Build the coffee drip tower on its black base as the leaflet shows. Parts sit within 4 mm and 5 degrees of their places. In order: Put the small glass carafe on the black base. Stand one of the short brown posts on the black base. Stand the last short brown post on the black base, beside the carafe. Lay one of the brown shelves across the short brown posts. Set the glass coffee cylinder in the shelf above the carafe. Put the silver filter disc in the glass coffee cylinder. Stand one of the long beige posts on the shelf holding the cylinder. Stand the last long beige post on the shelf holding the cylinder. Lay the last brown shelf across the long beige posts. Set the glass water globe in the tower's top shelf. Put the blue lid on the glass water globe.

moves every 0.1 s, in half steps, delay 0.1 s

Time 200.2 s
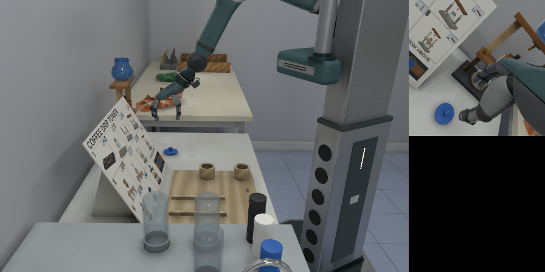C522 R464615573500600500400500492063t515507625i524586626m506586625e540485583

R509584509
R507562505
R502534502
hold
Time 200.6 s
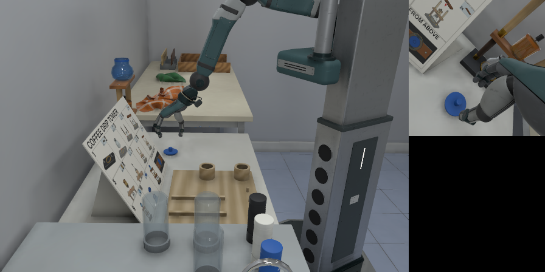C522 R466630575500600500400500493063t515507625i524586626m506586625e535499583

hold
hold
R502514500t500511500i500489500m500488500
R500530500
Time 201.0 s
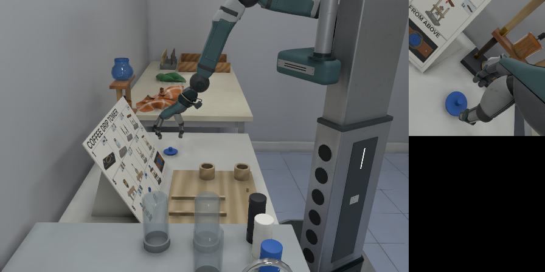C522 R466632575500600500400500493063t515508625i524585626m506586625e535500583

R500546502t500511500i500489500m500488500
R500550502t500510500i500488500m500489500
R502546500t500510500i500494500m500494500
R500532500t500503500i500494500m500494500
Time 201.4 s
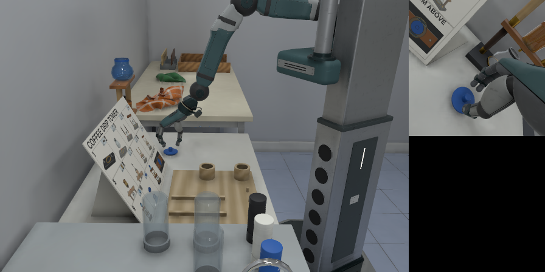C522 R466641575500600500400500493034t515521625i524570626m506570626e533508583

R500516500t500504500
Rt500503499i499496499m500497499
Rt501510497i499494498m500495498
Rt500502500i499500500m500500499
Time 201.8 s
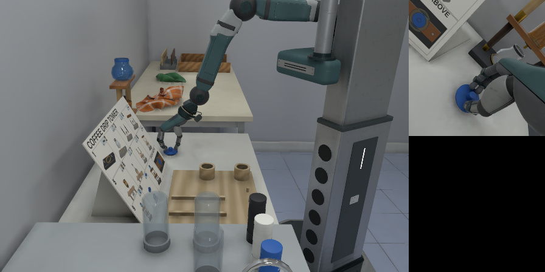C522 R466644575500600500400500493024t515527624i524566625m506566625e532512583

Rt500502501i500497501m500496501
Rt500500501m500497501
Rt500503500i501495500
Rt500505500i500494500m500495500
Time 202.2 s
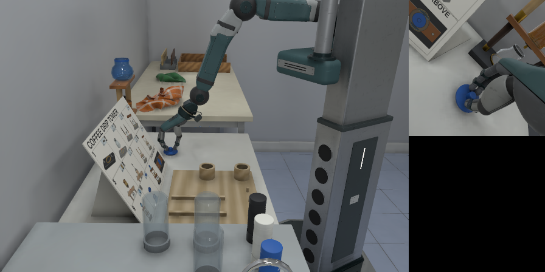C522 R466644575500600500400500493017t515530624i523562626m506562625e532512583

Ri500494500m500495500
Rt500504500i500494500m500495500
Rt500499500i500498499m500495500
Rt500504499i500497499m500499499
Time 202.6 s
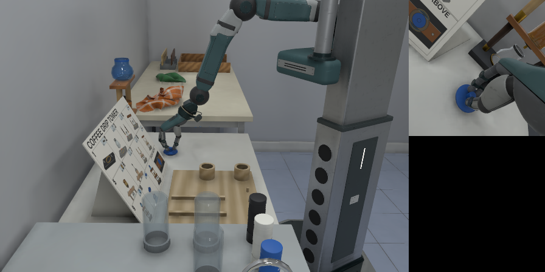C522 R466644575500600500400500493009t515533625i524557626m506557626e532512583

Rt501508497i499496498m500498498
Rt501512497i499495499m500498498
Rt501509498i499496499
hold
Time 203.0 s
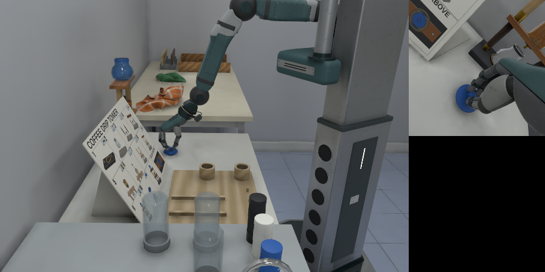C522 R466644575500600500400500493008t515534624i524556626m507557625e532512583

Ri499495498
hold
Rm499496498
R500496500t501509497
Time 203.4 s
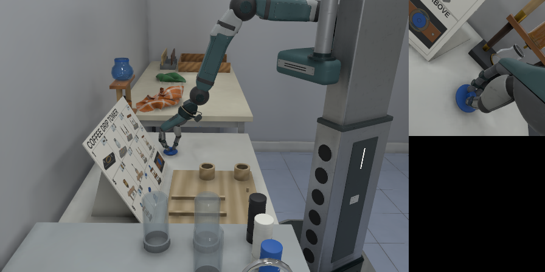C522 R466644575500600500400500493007t515534625i524556626m507557625e532512583

R500478500
R500452500
R498422500
R496400501i498494498
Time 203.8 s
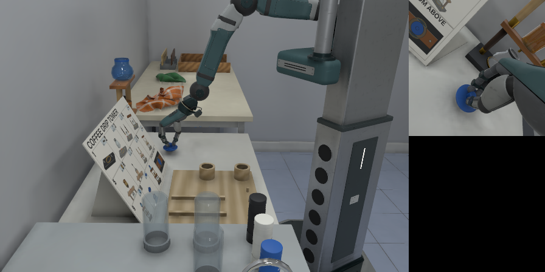C522 R466638575500600500400500493007t515535624i524556626m506557625e533508583

R494386503t501510497
R492384503
R488384502500502498500
R486384502
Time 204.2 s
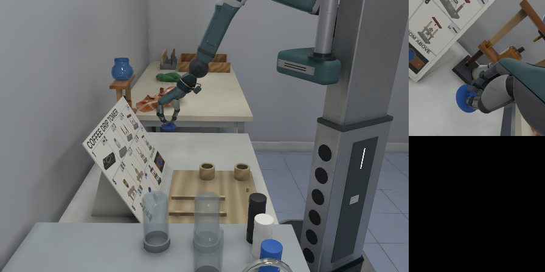C522 R465617575499600500400499493007t515535624i524557626m506557625e539489584

R482384504
R478384505
R474386505
R469388506500502500500
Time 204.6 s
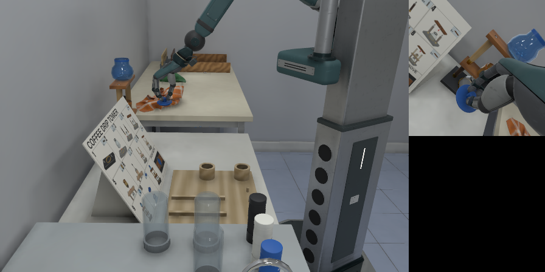C522 R462593576500600500400500494007t515535624i524557626m506557625e547474585

R463390507
R459394507
R449396509500502500500
R441400512
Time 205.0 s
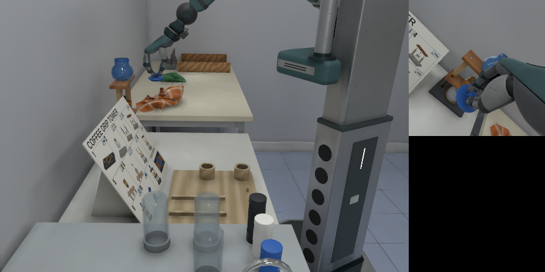C522 R453568578500600500400500495007t515535624i524557626m506557625e554465586

R429408515500502500500
R421422516500504500500
R409442516
R403462517
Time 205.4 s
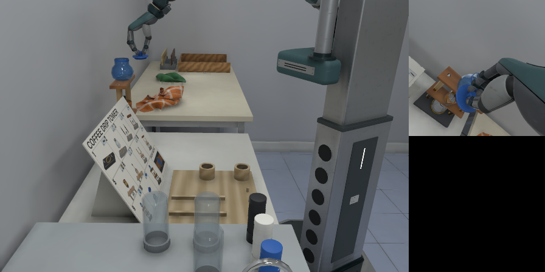C522 R438549580500600500400500497007t515535624i524557626m506557625e552468587

R417488515500502502500
R441506512
R469508508
hold
